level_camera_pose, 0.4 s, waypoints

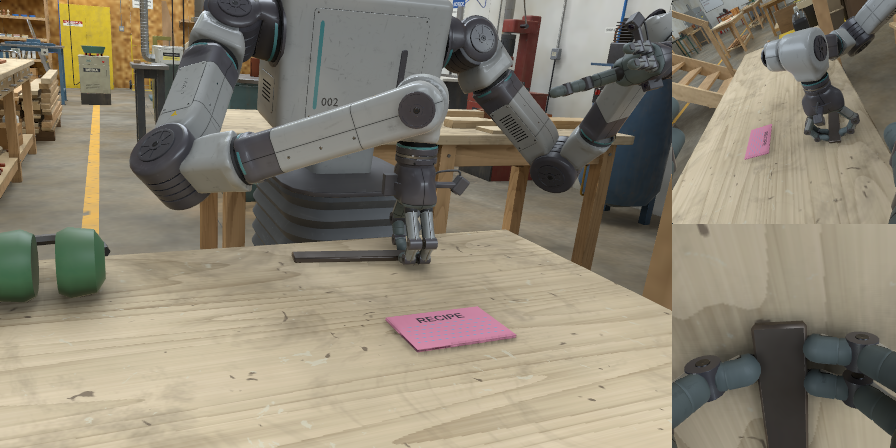R 127 301 820, 1 100 2, 21 1 -98, 24, tips 0 -22 129, 12 19 130, -12 19 130. L 396 16 903, -88 18 -44, -34 42 84, 126, tips 0 75 145, 12 -74 147, -12 -74 147. Camera 301, 2 29 96, 100 -6 0
R532575455501600502521501402024t500500500i500500500m500500500 L599504476412518456466542584126t500500500i500500500m500500500

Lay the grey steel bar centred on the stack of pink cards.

R528556452544590507515500401009t500514492i500486494m500486494
